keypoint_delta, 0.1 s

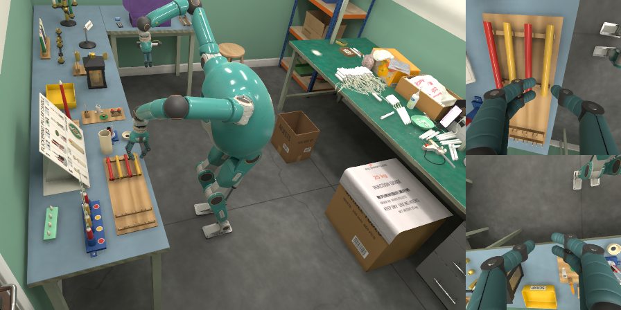R -344 975 1748, 4 99 14, 27 12 -96, 26, tips 0 -22 145, 12 21 146, -12 21 146. L -297 1165 1187, -9 99 -15, 91 14 39, 23, tips 0 21 146, 12 -20 147, -12 -20 147. Base. Camera 1260, 10 67 73, 99 -14 0

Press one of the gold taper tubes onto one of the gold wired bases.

R500500500499499504501501495t500500500i500500500m500500500 L500520507501499490508501494t500500500i500500500m500500500 B500500500
